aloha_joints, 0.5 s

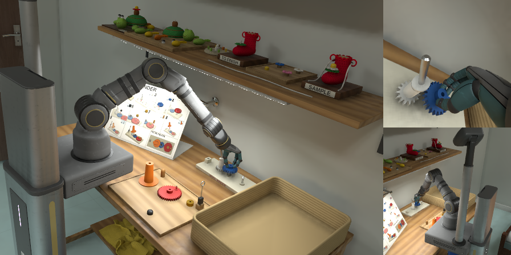R joints 20 49 -18 91 -100 -11 108, 533 -295 74, 2 -1 -100, 86 -51 3, 16, tips 12 25 104, 21 54 106, 5 53 105. Torso joints 576. Base. Camera -587 -1003 811, 70 59 -41, 67 -73 10
[0.357, 0.854, -0.305, 1.588, -1.747, -0.198, 1.877, 0.20, 0.012, 0.025, 0.104, 0.021, 0.054, 0.106, 0.005, 0.053, 0.105, 0.576, 0.000, 0.000, 0.000]

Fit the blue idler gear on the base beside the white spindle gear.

[0.408, 0.878, -0.239, 1.577, -1.681, -0.162, 1.779, 0.01, 0.013, 0.034, 0.102, 0.020, 0.048, 0.104, 0.005, 0.050, 0.104, 0.576, 0.000, 0.000, 0.000]
